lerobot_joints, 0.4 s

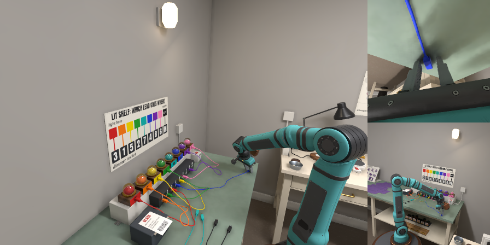R joints 28 -10 128 -29 61 96, 426 -300 16, -14 -41 -90, 94 -33 0, 30. Camera 6 828 681, 64 -71 -29, -74 -67 1
{"j1.pos": 27.7, "j2.pos": -10.2, "j3.pos": 127.9, "j4.pos": -29.4, "j5.pos": 61.4, "j6.pos": 95.8, "grip.pos": 27}

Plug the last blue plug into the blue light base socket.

{"j1.pos": 27.7, "j2.pos": -10.2, "j3.pos": 127.9, "j4.pos": -29.4, "j5.pos": 61.4, "j6.pos": 95.7, "grip.pos": 0}
